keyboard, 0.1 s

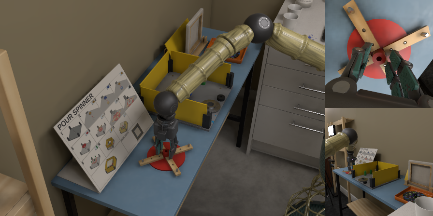R 6 1145 1115, 0 100 0, 93 0 -36, 42. Base. Camera 1173, 0 64 77, 100 1 0

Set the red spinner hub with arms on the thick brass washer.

> f1
